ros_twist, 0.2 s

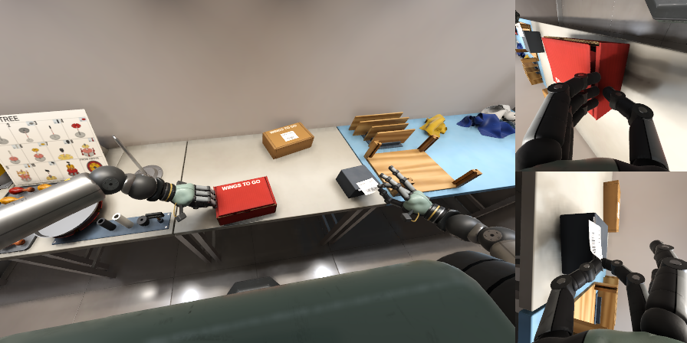R 416 -549 95, 85 45 -26, 23 13 96, 0, tips 0 -7 143, 23 77 145, 0 5 146, -23 88 141. L 462 116 82, 5 -70 -71, -6 70 -71, 4, tips 0 12 145, 23 -10 146, 0 -10 146, -23 -10 146. Base. Head -9 52. Camera 125 -13 666, 61 -9 -78, -15 -99 0

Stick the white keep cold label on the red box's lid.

right_twist: {linear: {x: 0.000, y: 0.000, z: 0.000}, angular: {x: 0.00, y: 0.00, z: 0.00}}
right_gripper: {position: 0.000}
right_thumb: {thumb_x: 0.000, thumb_y: 0.000, thumb_z: 0.000}
right_index: {index_x: 0.000, index_y: 0.000, index_z: 0.000}
right_middle: {middle_x: 0.000, middle_y: -0.006, middle_z: -0.004}
right_ring: {ring_x: 0.000, ring_y: 0.000, ring_z: 0.000}
left_twist: {linear: {x: 0.000, y: 0.000, z: 0.000}, angular: {x: 0.00, y: 0.00, z: 0.00}}
left_gripper: {position: 0.003}
left_thumb: {thumb_x: 0.000, thumb_y: 0.000, thumb_z: 0.000}
left_index: {index_x: 0.000, index_y: 0.000, index_z: 0.000}
left_middle: {middle_x: 0.000, middle_y: 0.000, middle_z: 0.000}
left_ring: {ring_x: 0.000, ring_y: 0.000, ring_z: 0.000}
cmd_vel: {linear: {x: 0.000, y: 0.000}, angular: {z: 0.00}}
head: {pan: 0.00, tilt: 0.00}
